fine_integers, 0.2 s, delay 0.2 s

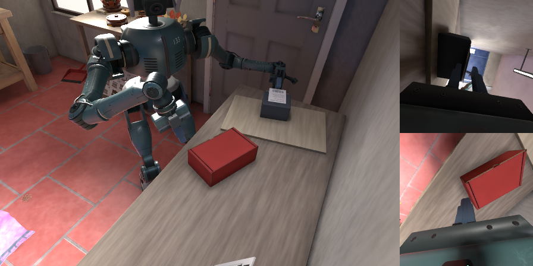R 531 -118 152, 18 28 -94, 2 96 29, 0. L 365 463 87, 73 -69 1, -1 0 100, 24. Base. Camera 1118 -386 742, -65 37 -66, 48 87 2
53067,-11790,15234,763,29314,4322,0,36456,46282,8688,14698,6245,6433,2400,0,0,0

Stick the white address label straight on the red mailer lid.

53061,-11781,15238,761,29314,4325,27,36446,46298,8674,14701,6252,6435,186,18,-16,-1
